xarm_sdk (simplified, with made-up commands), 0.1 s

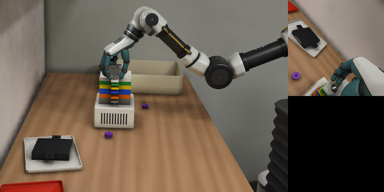R 669 -318 192, 0 -1 -100, 99 11 0, 28, tips 15 25 124, 24 68 125, 7 68 125, -10 40 66, -21 39 59. Base. Camera 948 1258 623, -23 -93 -30, -97 22 5
arm.set_servo_cartesian([668.5, -317.6, 192.2, 179.8, 0.4, 96.6])
arm.set_gripper_position(248)
arm.move_thumb(15.2, 25.3, 124.0)
arm.move_index(23.5, 68.5, 125.2)
arm.move_middle(6.6, 68.0, 125.3)
arm.move_ring(-9.5, 40.2, 65.8)
arm.move_little(-21.1, 38.8, 59.3)
base.move(0.0, 0.0, 0.0)

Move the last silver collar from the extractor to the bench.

arm.set_servo_cartesian([668.4, -317.7, 192.0, 179.8, 0.4, 96.6])
arm.set_gripper_position(148)
arm.move_thumb(15.3, 33.3, 124.0)
arm.move_index(23.5, 60.5, 125.2)
arm.move_middle(6.6, 59.0, 125.3)
arm.move_ring(-9.5, 40.2, 65.1)
arm.move_little(-21.0, 39.4, 58.7)
base.move(0.2, -0.1, 0.0)
